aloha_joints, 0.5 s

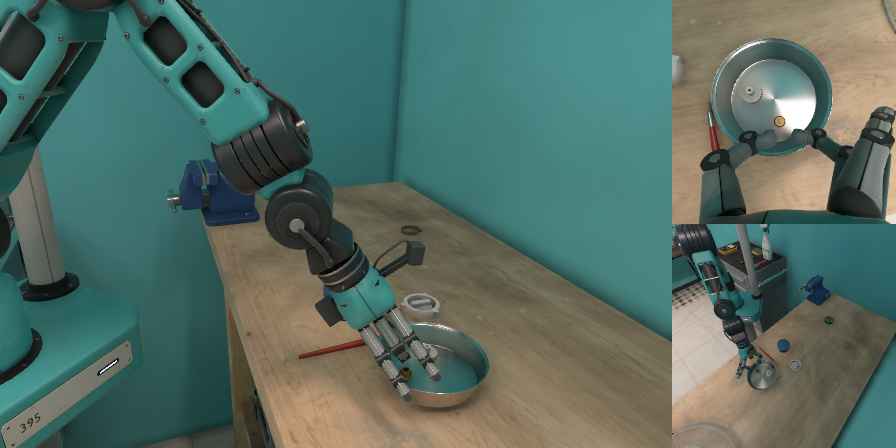R joints -21 34 116 -4 -3 76, 531 221 63, 49 26 -83, 57 -82 8, 13, tips 0 -15 108, 19 86 109, 0 13 110, -19 84 111. Camera 654 -275 432, -37 85 -37, 91 41 3
[-0.374, 0.598, 2.021, -0.061, -0.058, 1.324, 0.12, 0.000, -0.015, 0.108, 0.019, 0.086, 0.109, 0.000, 0.013, 0.110, -0.019, 0.084, 0.111]

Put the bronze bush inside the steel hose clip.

[-0.390, 0.683, 1.980, -0.053, -0.104, 1.335, 0.18, 0.000, -0.018, 0.108, 0.019, 0.087, 0.108, 0.000, 0.016, 0.110, -0.019, 0.087, 0.108]
